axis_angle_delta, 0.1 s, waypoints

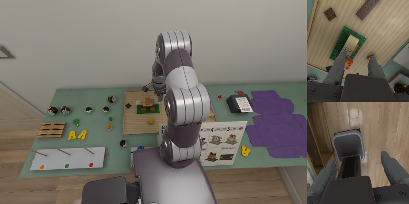R 306 -167 239, 0 0 -100, 0 -100 0, 94. L 59 554 175, 0 2 -100, 23 -97 -2, 48. Base. Head 81 57. Camera -49 70 868, 9 54 -84, 99 -16 0

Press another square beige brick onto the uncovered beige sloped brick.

right position: 0.0 0.1 0.0; rotation: 0.98 0.14 0.17 0.1
left position: 10.0 -2.9 1.4; rotation: -0.02 -0.03 1.00 30.8
base: 0.0 0.0 0.0
head: -0.1 0.0
